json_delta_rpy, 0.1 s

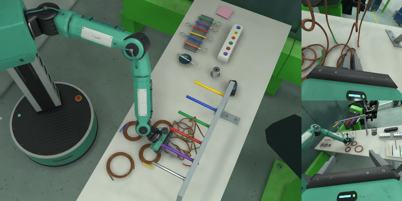R 549 -28 1291, 20 88 -44, 93 -31 -20, 110. L 688 624 871, 64 54 -55, 65 -76 0, 10. Camera 1164 370 2454, -44 13 -89, 31 95 -1

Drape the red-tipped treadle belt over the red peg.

{"left": {"grip": 0.27}}
